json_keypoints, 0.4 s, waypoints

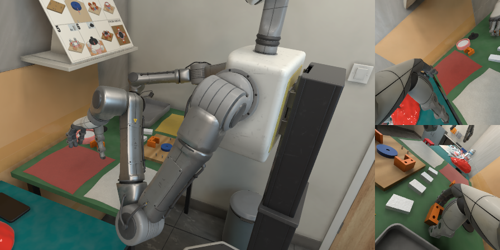R 694 -171 23, 0 0 -100, -22 98 0, 61, tips 12 12 134, 25 89 136, 7 89 136, -11 43 71. L 487 263 196, 0 0 -100, -100 0 0, 104, tips 9 10 133, 25 -112 135, 6 -113 135, -11 -113 131. Base. Camera -118 771 696, 40 -79 -46, -86 -50 10
{"right": {"points": [693.8, -170.4, 143.0, 702.6, -210.1, 23.1, 685.1, -131.2, 22.9], "thumb": [12.3, 12.1, 133.9], "index": [25.4, 89.2, 135.8], "middle": [7.1, 89.0, 135.6], "ring": [-10.7, 43.4, 71.2]}, "left": {"points": [487.5, 263.3, 316.3, 425.4, 263.3, 196.4, 549.1, 263.3, 196.2], "thumb": [8.8, 10.0, 133.1], "index": [24.9, -112.4, 134.9], "middle": [6.5, -112.6, 135.3], "ring": [-11.4, -113.3, 131.3]}, "base": [0.0, 0.0, 0.000]}

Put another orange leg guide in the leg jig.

{"right": {"points": [693.9, -170.3, 143.1, 701.2, -203.2, 23.2, 686.8, -138.2, 23.0], "thumb": [13.7, 19.0, 134.0], "index": [25.3, 81.6, 135.8], "middle": [7.1, 79.6, 135.7], "ring": [-10.7, 43.2, 70.9]}, "left": {"points": [487.6, 263.2, 316.2, 425.6, 263.2, 196.3, 549.3, 263.2, 196.2]}, "base": [0.1, -0.1, 0.000]}
